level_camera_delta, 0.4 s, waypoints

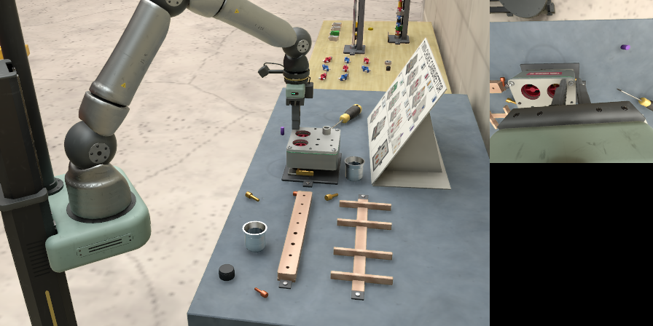R 115 643 1443, 0 100 0, 14 0 99, 18. Base. Camera 746, -2 47 88, 100 4 0

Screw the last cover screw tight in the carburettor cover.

R500500500500398500500 B500500500
